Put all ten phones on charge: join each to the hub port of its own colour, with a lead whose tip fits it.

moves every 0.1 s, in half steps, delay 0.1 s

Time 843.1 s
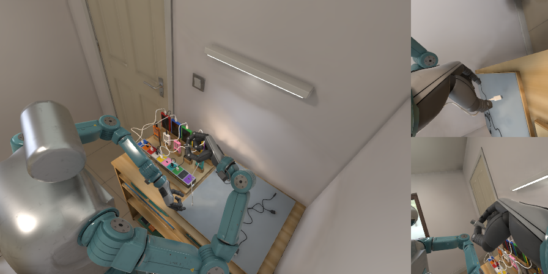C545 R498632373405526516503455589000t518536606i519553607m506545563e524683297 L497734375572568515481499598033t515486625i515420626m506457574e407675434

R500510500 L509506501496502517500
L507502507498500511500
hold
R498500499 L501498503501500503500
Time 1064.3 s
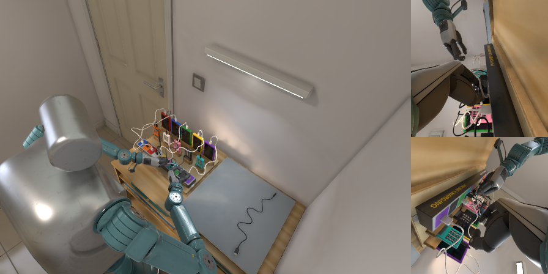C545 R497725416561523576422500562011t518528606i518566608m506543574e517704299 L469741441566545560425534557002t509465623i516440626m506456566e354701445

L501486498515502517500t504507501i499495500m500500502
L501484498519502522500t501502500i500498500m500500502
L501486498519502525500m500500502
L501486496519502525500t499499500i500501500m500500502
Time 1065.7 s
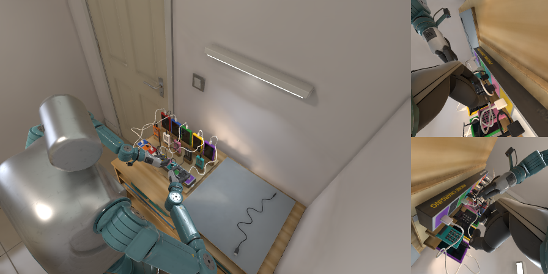C545 R497725416561523576422500562011t518528606i518566608m506543574e517704299 L469736440556547568422501563012t515472624i515434625m507457574e364688455

Li500505500
Lt500496500i501505500
L496502502498500499500t500496500i501505500
L495506504496500495500t500496500i501505500
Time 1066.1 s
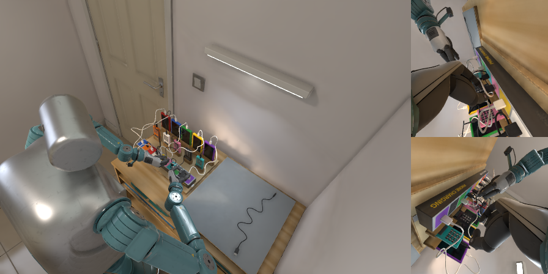C545 R497725416561523576422500562011t518528606i518566608m506543574e517704299 L469737441557547567422505563003t515467624i516440625m507457574e362689454

L495510504494500491500t499500500i500501500
L493514503494500491500t501489496i502513495m500500499
L495514504t503475490i505526488m500500497
L496512502497498501500t505468485i507533483
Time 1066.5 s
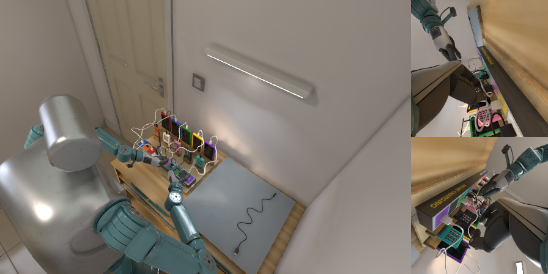C545 R497725415561523576422500562011t518528606i518566608m506543574e517704299 L468737441560545565423512563000t514459622i516444625m507457573e358692452

Lt505471485i507533482m500500497
Li506532483m500500497
Lt505476487i506530484m500500497
L497512505499500502500t504480491i505526487m500500497
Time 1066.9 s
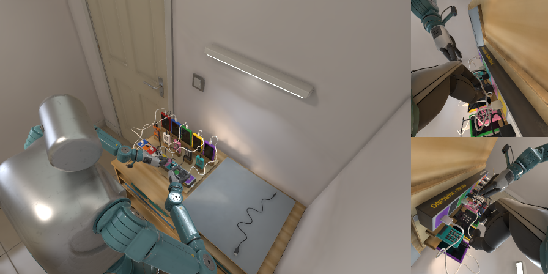C545 R497725415561523576422500562011t518528606i518566608m506543574e517704299 L468737441560546565423513562000t514457622i516444625m507456570e358693452

L496514507497500501500t503485494i504522491m500500497
L496518507496500499500t503489496i503518493m500500497e495504497
L494520506495500497500t503492497i503515494m500500497e493508493
L495520504495500497500t502495499i502512496m500500497
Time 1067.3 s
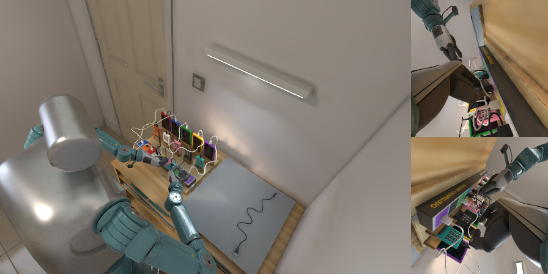C545 R497725415561523576422500562011t518528606i518566608m506543574e517704299 L468738441561546564423516562000t514457622i516444626m507456566e357693451

L495518504t502497500i502510497
Lt502498500i501509498m500499498
Lt502500500i501508498m500499500
Li501508498m500500502
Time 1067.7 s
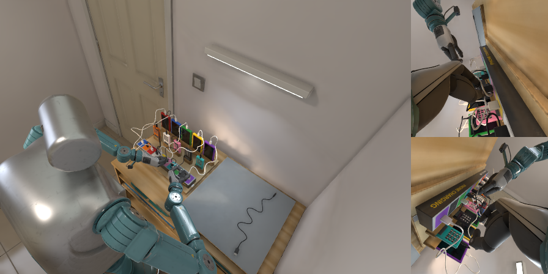C545 R497725415561523576422500562011t518528606i518566608m506543574e517704299 L468738441563545563424518562000t513457623i516442627m507455563e356694450

Lt502502501i501507498m500501503
L495516504499498502500m500501504
L494518506497498501500t502502501i501506498m500500504
L493522507t502502501m500500504
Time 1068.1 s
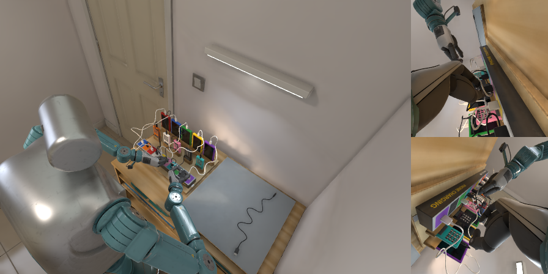C545 R497725415561523576422500562011t518528606i518566608m506543574e517704299 L468738441563545564424519562000t513457623i516442627m507456567e356694450

L493524507t503503501
Lm499500502
Lm499500502
hold
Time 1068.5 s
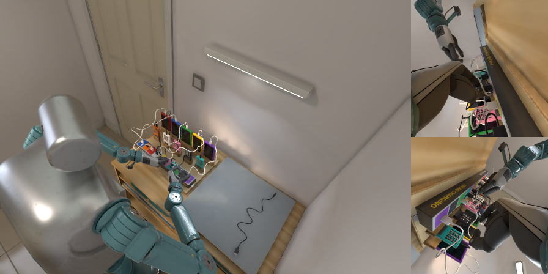C545 R497725415561522576422500562011t518528606i518566608m506543574e517704299 L467739441563544563424520562000t512457623i515440627m506456571e355695449

Li501507499
Rt500499500i500501500 Lm500500501
R503500499499500502500t499497500i499503500 L496520507t503506502i501505499
R505498496498502503500 L497516505t503511502i501499499m500500502
R511494488493502507500 L498508503t501514501i500494498
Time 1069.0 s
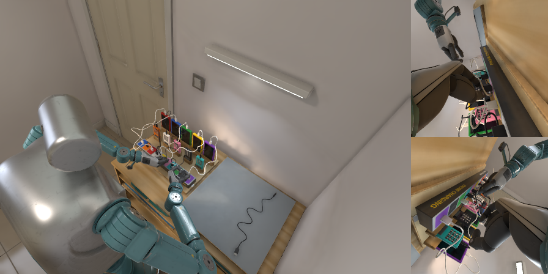C545 R497725415561523576422500562013t517527606i518567608m506543574e517703299 L467739441563545563424520562000t514460624i515438628m506456572e355695449

R513492480488502511500t500499500 L497498501t500512500i500493498
R518488473484504513500 L496484492i500494498m500500501
R521486468482506517500 L491470484t500506500i500495499
R522486467481506518500 L485454480t500504500i500499500
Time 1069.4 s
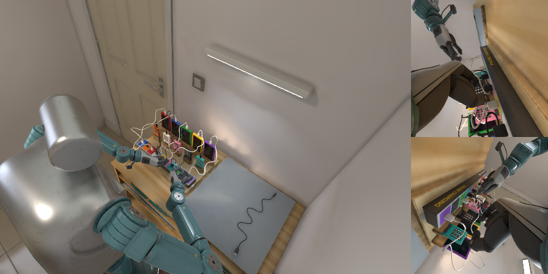C545 R500724411560533573423500564016t517525606i517569608m506543574e521697297 L466738441562546563423519561013t515472624i515432625m506456574e355694450

R523486465479504520500 L483442479t500501500
R523486465479504520500 L487424479501504503500
R523486465481506518500 L493408481500506507500e508432534
R523486465481506518500 L501398481499508512500e524414540
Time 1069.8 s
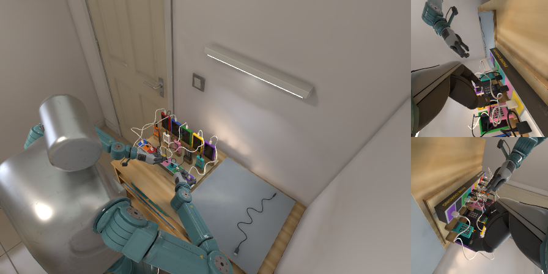C545 R504721403557551564426499567016t517525606i517569608m506543574e527686293 L463725436562546563424519562017t515475624i515431625m506456574e353687454

R523486465481506518500 L508394477499512516500
R525486466481506518500 L509392472501514520500
R522486467481504518500 L510392471501514520500
R520488470481504518500 L509402472499514519500
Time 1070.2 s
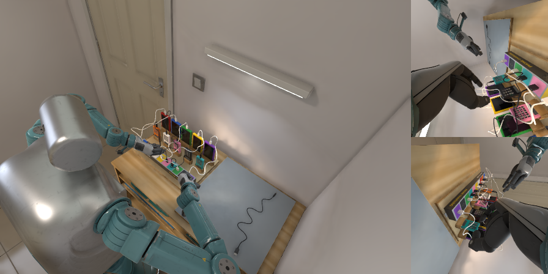C545 R509719395552567553429499570016t517525606i517569608m506543574e530675288 L464703431562553558427510568017t515475624i515431625m506456574e359667461

R519490472483504515500 L508414474498512518500
R514492478488504511500 L506436480498508513500e522412496
R509496487492502509500 L503458488499506509500e512440493
R504498493 L502478494499504504500
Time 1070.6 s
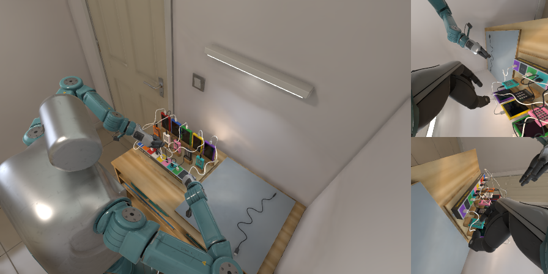C545 R513716389545578543431499573016t517525606i517569608m506543574e530667284 L466684425560561553433501574017t515475624i515431625m506456574e365643462

hold
hold
hold
hold
B497499493
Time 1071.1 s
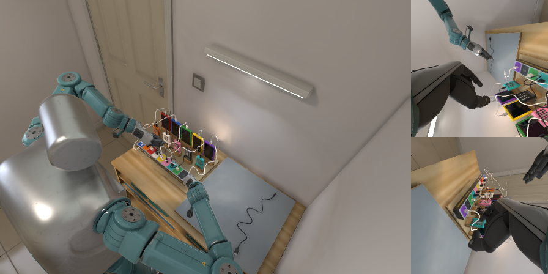C545 R513716388544580542431499573016t517525606i517569608m506543574e530666284 L466682425559561552434500575017t515475624i515431625m506456574e365642462

B490499477
B483498460
B478498449
B478498448
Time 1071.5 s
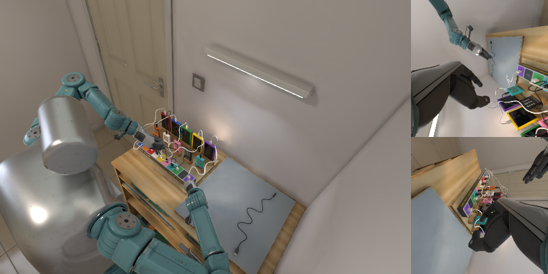C545 R514716378546580539436500577016t517525606i517569608m506543574e525666273 L469682418563562548439500579017t515475624i515431625m506456574e372642461

B482498457
B489499474
hold
hold
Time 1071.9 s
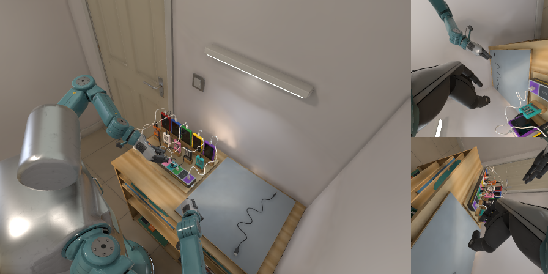C545 R514716356551579533446499584016t517525606i517569608m506543574e511666251 L474682401568561540450500586017t515475624i515431625m506456574e383642458

hold
hold
R501500498
hold
